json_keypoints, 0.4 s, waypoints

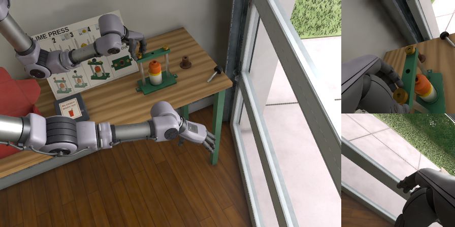R 622 23 64, 0 0 -100, 100 0 0, 96, tips 15 -12 123, 26 105 124, 5 106 125, -16 106 122, -40 102 103. L 417 400 199, 1 -1 -100, -53 -85 1, 32, tips 15 -23 124, 23 -70 125, 5 -70 126, -11 -40 66, -27 -38 59. Base. Camera 566 -571 961, -3 64 -77, 100 -4 -7
{"right": {"points": [622.2, 22.7, 183.6, 564.3, 22.6, 63.6, 680.3, 22.6, 63.6], "thumb": [15.0, -12.1, 123.1], "index": [25.9, 105.4, 124.4], "middle": [5.0, 106.3, 125.3], "ring": [-16.1, 106.2, 121.7], "little": [-39.7, 102.0, 103.2]}, "left": {"points": [416.0, 401.5, 318.9, 403.5, 378.0, 199.1, 430.9, 421.6, 198.8], "thumb": [15.1, -23.4, 124.2], "index": [22.6, -70.2, 125.0], "middle": [5.0, -69.7, 125.5], "ring": [-11.3, -40.4, 65.7], "little": [-27.1, -37.8, 59.5]}, "base": [0.0, 0.0, 0.000]}

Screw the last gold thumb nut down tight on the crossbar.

{"right": {"points": [622.0, 23.3, 183.5, 563.9, 23.3, 63.5, 679.9, 23.3, 63.5]}, "left": {"points": [416.9, 400.4, 319.9, 411.5, 380.8, 199.9, 423.7, 419.4, 199.9], "thumb": [15.1, -26.1, 124.2], "index": [22.3, -63.4, 125.0], "middle": [5.0, -60.0, 125.5], "ring": [-11.6, -40.7, 65.6], "little": [-27.1, -37.9, 59.8]}, "base": [0.6, 0.1, 0.000]}
